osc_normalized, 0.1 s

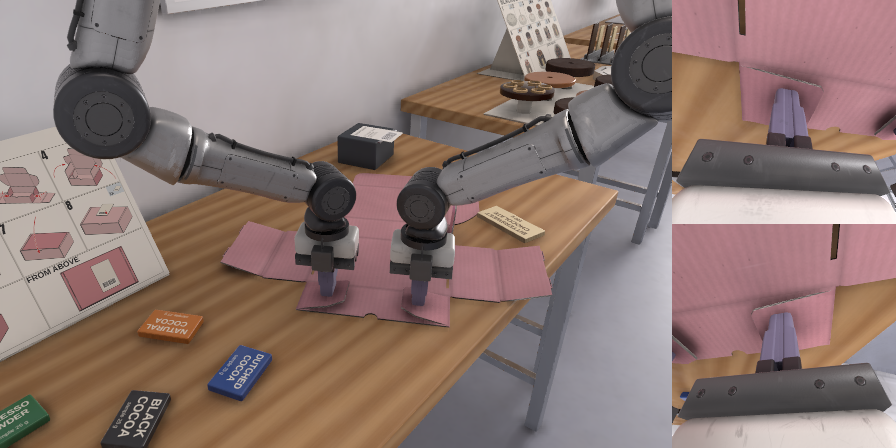R -9 -26 825, 0 0 -100, -47 -88 0, 0. L 61 107 825, 0 0 -100, -47 -88 0, 0. Base. Camera -633 305 1351, 83 -25 -49, -30 -95 -1

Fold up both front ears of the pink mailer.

[0.000, 0.000, 0.000, 0.000, 0.000, 0.000, 1.00, 0.005, -0.003, -0.005, 0.000, 0.000, 0.000, 0.98, 0.000, 0.000, 0.000]
